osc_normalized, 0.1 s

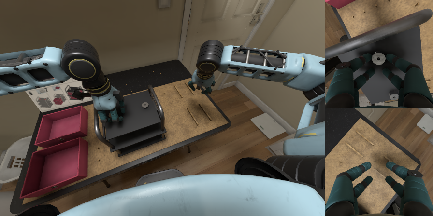R 471 -270 207, 32 -27 -91, -64 -77 0, 30, tips 18 -23 131, 19 23 131, -19 23 131, -19 -23 131. L 374 114 228, 0 0 -100, 98 -18 0, 29, tips 19 22 131, 19 -22 131, -19 -16 130, -19 16 130. Base. Camera 124 -14 583, 56 -11 -82, -19 -98 0

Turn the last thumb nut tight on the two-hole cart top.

[0.000, 0.000, 0.000, 0.000, 0.000, 0.000, 0.46, 0.000, 0.000, 0.000, 0.000, 0.000, 0.000, 0.000, 0.000, 0.000, 0.000, 0.000, 0.000, 0.019, 0.009, -0.001, -0.002, 0.012, 0.333, 0.42, 0.000, 0.000, 0.000, 0.000, 0.000, 0.000, 0.000, -0.020, 0.004, 0.000, 0.020, 0.004, 0.000, 0.000, 0.000]
